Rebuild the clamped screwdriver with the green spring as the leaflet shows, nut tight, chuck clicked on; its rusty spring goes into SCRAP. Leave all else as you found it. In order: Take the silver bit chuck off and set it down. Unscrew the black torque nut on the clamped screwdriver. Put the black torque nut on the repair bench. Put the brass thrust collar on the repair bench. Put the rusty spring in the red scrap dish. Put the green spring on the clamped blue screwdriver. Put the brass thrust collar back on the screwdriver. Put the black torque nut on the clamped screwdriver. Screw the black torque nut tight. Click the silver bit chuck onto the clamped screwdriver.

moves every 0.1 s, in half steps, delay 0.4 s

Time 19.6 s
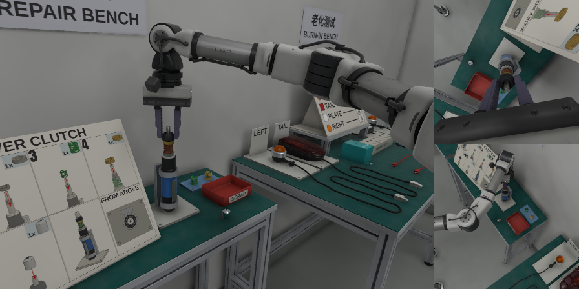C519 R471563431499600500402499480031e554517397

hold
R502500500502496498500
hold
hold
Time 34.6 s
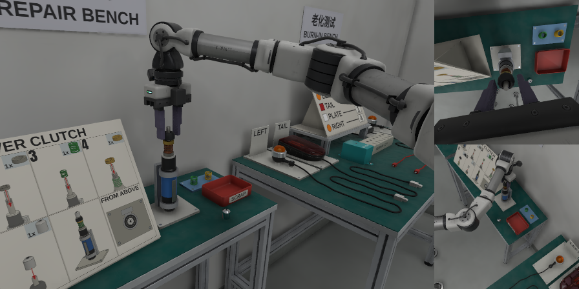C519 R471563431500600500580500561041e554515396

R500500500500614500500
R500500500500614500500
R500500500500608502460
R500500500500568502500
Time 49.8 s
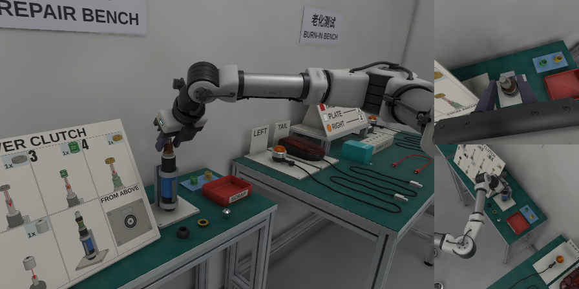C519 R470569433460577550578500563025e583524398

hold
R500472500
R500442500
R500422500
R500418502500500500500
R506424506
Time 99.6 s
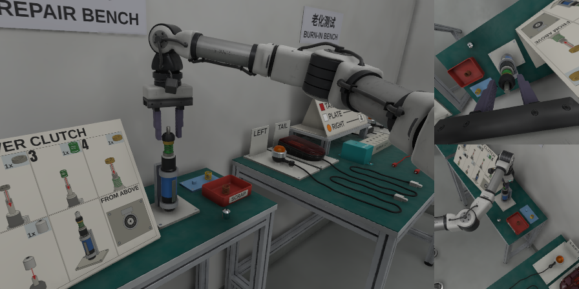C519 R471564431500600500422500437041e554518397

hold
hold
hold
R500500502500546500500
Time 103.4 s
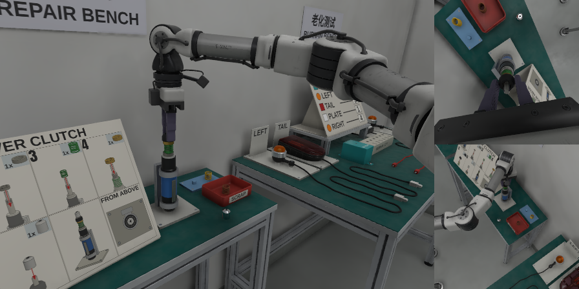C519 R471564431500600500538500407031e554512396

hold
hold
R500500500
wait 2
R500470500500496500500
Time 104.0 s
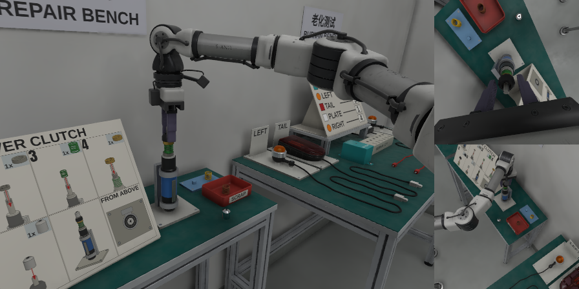C519 R471564431500600500537500407044e555512396

R502440500500488500500
R510428497500476500500
R524436496500464498500
R552460492500450498500
R581482488500436500494
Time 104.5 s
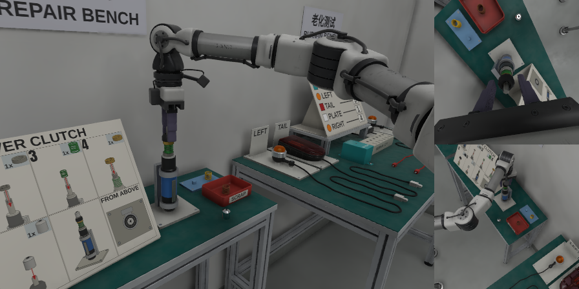C519 R471560431500600500539500408044e554509395

R599496487498428500500
R605504484498424498500
R603522484504420496500
R595540487510420495500
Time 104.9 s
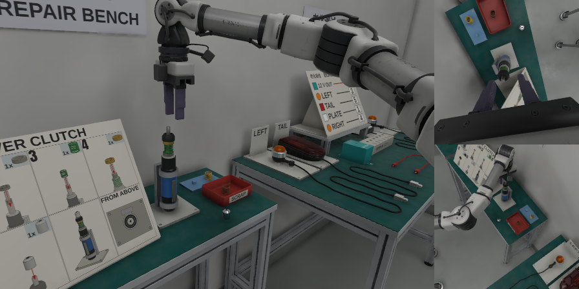C519 R479549429500600500565500424044e565505395

R576566494524420496500
R552588502538422497500
R525600506544426503500
R505604508543432509500e577568482
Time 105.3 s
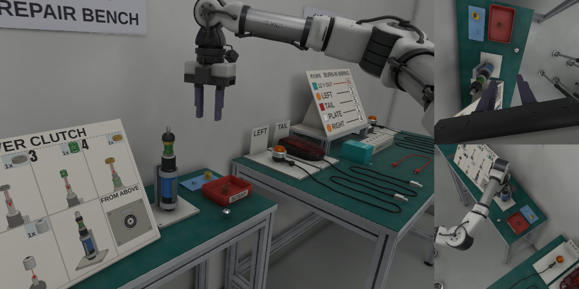C519 R501551427501600503596500472038e588507394

R496604506543452515500e567574481
R494604506541472517500e553576482
R494602502531488516500
R496602502521496512500
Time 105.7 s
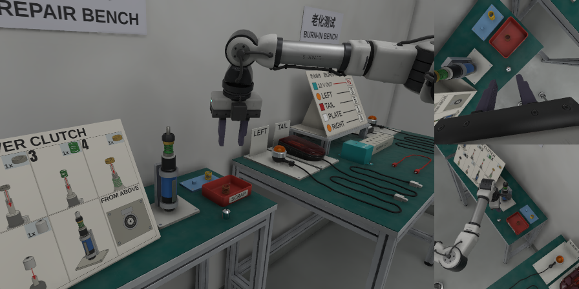C519 R510570427491595530596500528038e606518390

R498588502
R500568500
R500538500
hold
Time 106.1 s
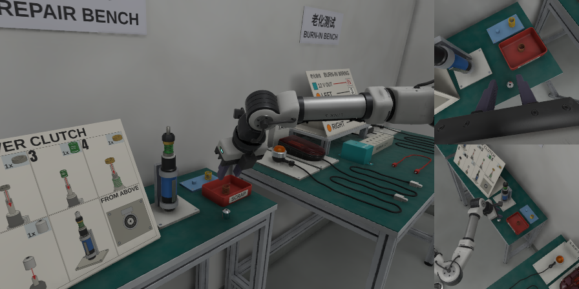C519 R509592428475582551589500545038e614534387

hold
hold
R502516500
R502530500e496510498
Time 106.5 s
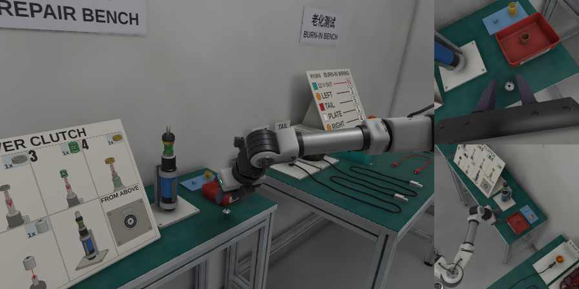C519 R509604429473581553589500545038e613540387

R500536500
R498534500
R500534500
R500526500
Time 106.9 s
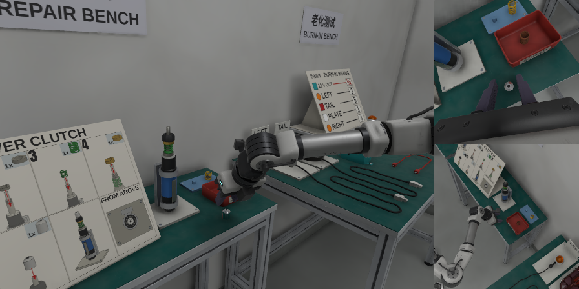C519 R509607429474581553589500545038e613542387

R500516498
hold
R500500500
R500498500500500500462
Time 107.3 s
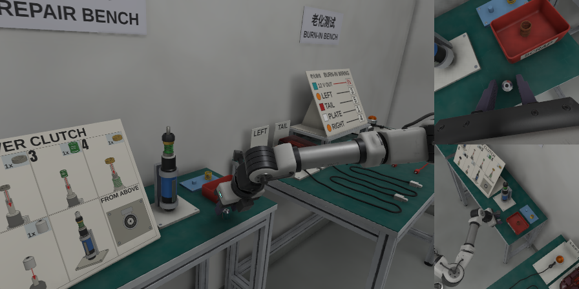C519 R509613429474581553589500545038e612545386

hold
hold
hold
hold
hold
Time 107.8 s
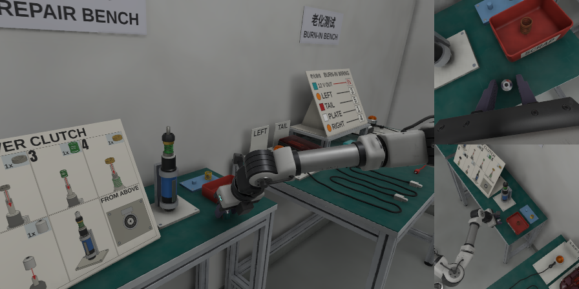C519 R509614429473581553589500545036e612546386

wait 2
R500472500
R500440502
R498416502
R494404502500498500500e504440506
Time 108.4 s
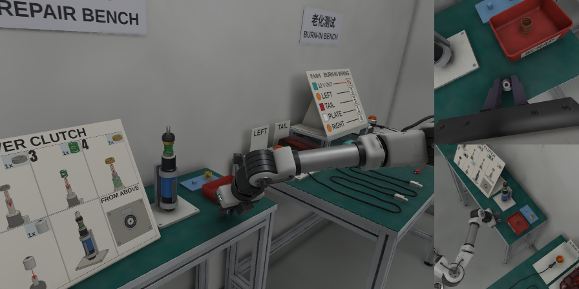C519 R509614429473581553589500545020e612546386

R488398501500494500500e500434506
R486396501500492500500e500434504
R484396501500490500500
R484396501500488500500
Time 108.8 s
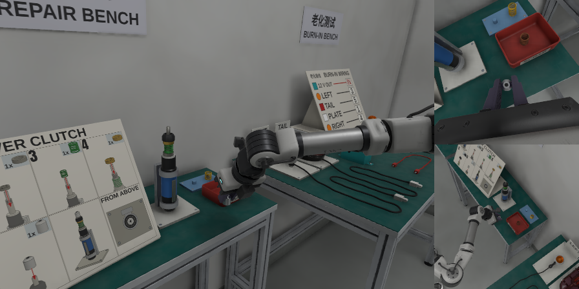C519 R508598429473581553589500546020e613536387

R484398501500486500500
R482398503500488500500
R476400504500488500500
R466404505500488500500
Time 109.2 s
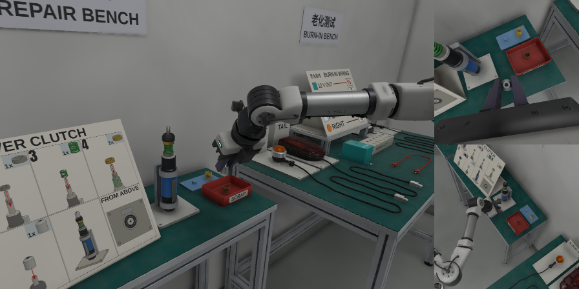C519 R505575429469581550585500552020e613523388

R446416506500490500500
R426434507502494500500
R409460511502496502500
R403482513
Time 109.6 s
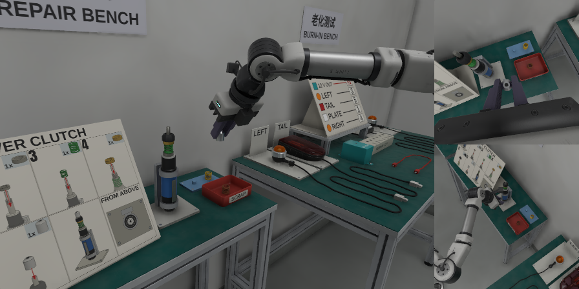C519 R500554429465581547580500560020e610512388

R409502511
R421516510
R448532508
R474540504
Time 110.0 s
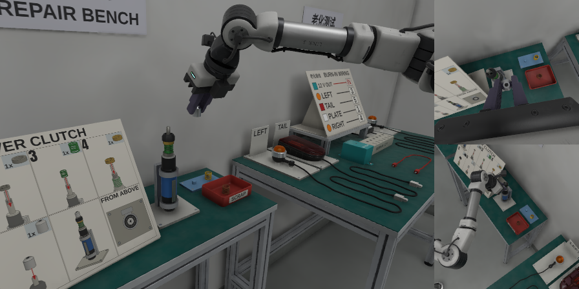C519 R482544431463581546578500563020e593507393

R492528501
R498510500500500500500
hold
hold
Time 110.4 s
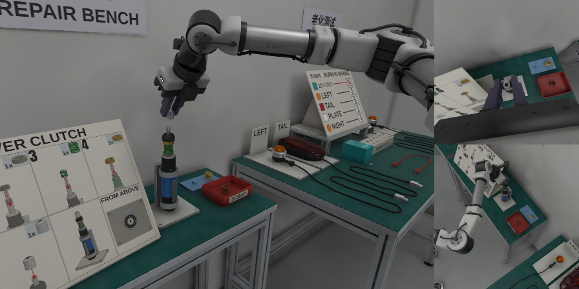C519 R470550433463580546578500563020e582510396

R502506500
R502514500
R500520500
R500524500
R500526500
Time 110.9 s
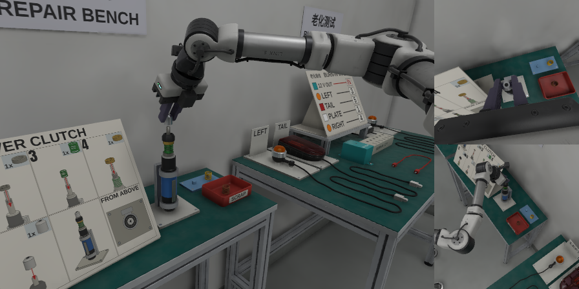C519 R470551433463580546578500563020e582510396

R500522500
R502520500
R502526500
R502528500
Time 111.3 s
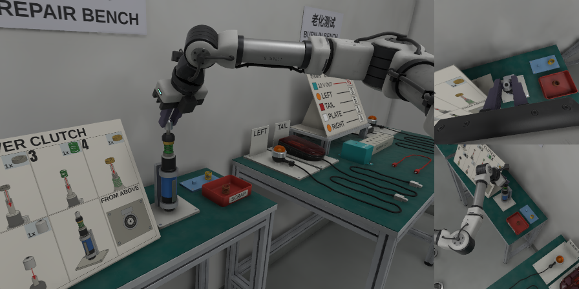C519 R470556433463581546578500563020e582513397

R502526500
R502518500
R502510500
R502502500
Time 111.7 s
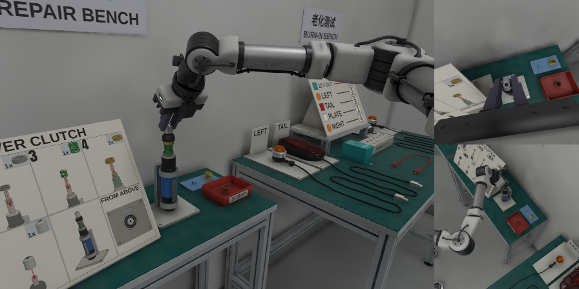C519 R470557433461579548578500563020e582513397

R502496500
R502494500
hold
hold
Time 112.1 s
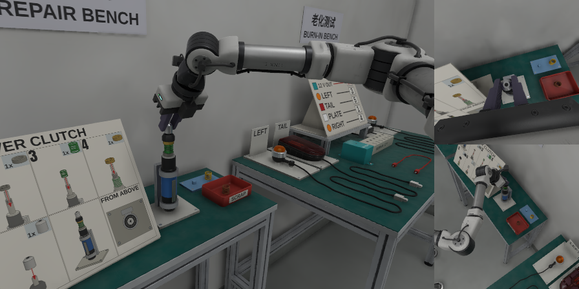C519 R470557433462580547578500563020e582513397

R502496500
R502500500500500500524
hold
hold
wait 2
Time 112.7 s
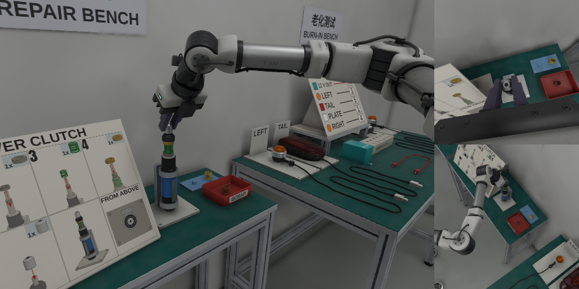C519 R470557433463580546578500563020e582513397

hold
hold
hold
R513484483
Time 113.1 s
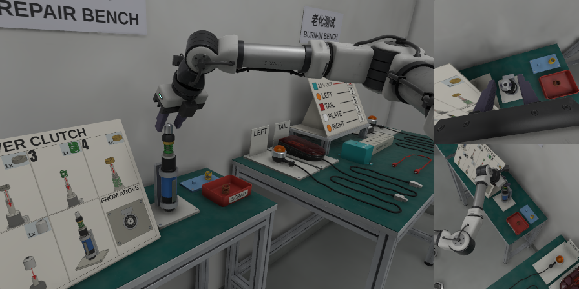C519 R470557433463580546578500562044e582513397

R527468464500500500536
R542454449
R550450440
R551448436
R549450436
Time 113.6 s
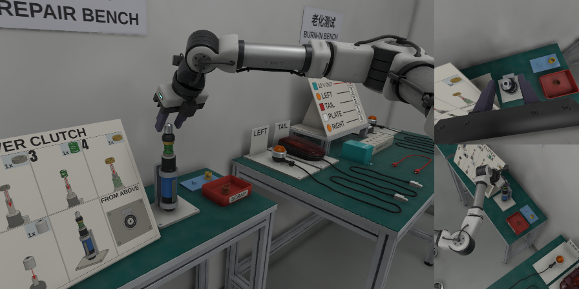C519 R472555430463580546578500563044e585511396

R542458447
R533468459
R518484479
hold
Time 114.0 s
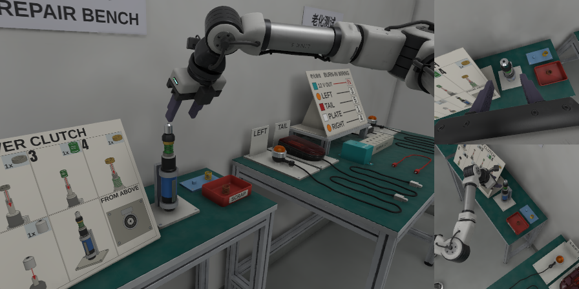C519 R482544418462580547578500563067e596504392

R500500500
hold
hold
hold
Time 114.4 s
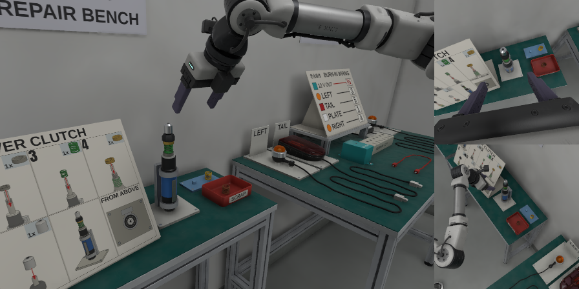C519 R488538410462580547578500563080e600502389

hold
hold
hold
hold
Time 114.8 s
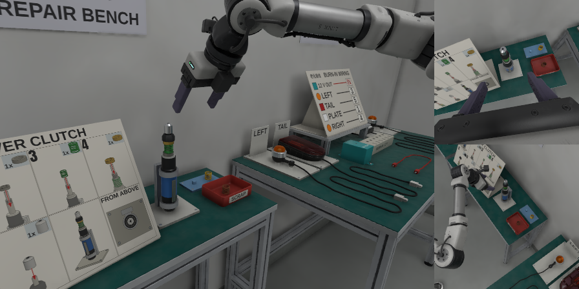C519 R488538410463580546578500563080e600502389

hold
hold
hold
hold
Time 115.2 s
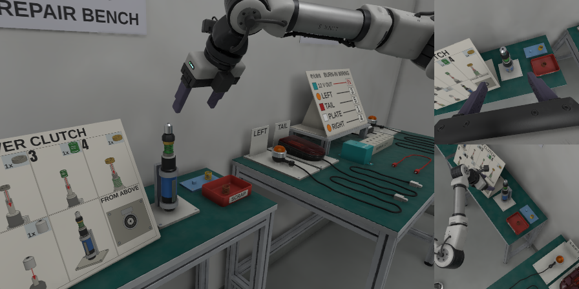C519 R488538410463580546578500563080e600502389

done
